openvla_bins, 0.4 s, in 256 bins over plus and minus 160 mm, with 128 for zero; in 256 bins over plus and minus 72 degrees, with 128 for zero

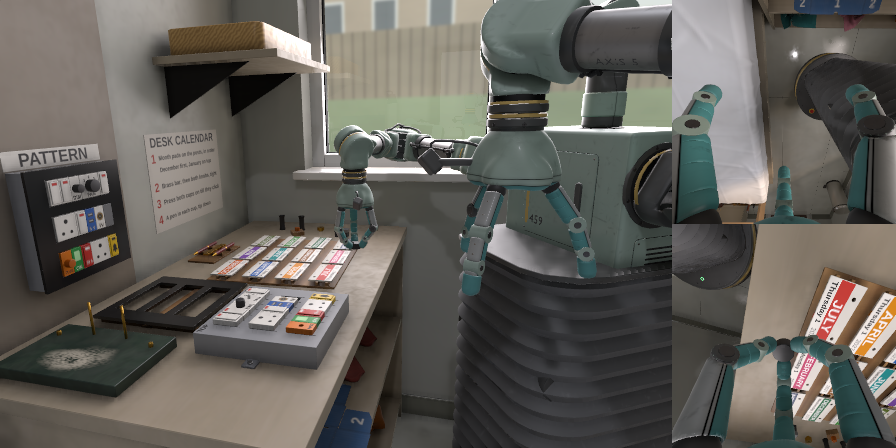R 48 44 1085, 3 97 24, -88 -9 46, 21, tips 0 -18 146, 15 8 147, -17 10 146. L 196 44 499, 3 97 24, -26 -23 94, 142, tips 0 82 147, 71 -41 147, -71 -41 147. Base. Camera 398, -3 -97 -24

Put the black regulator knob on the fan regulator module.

65 145 61 128 132 129 11 128 128 128 128 128 128 128 128 128 128 128 128 128 128 128 255 128 128 128 128 128 128 128 128 128 128 128 128
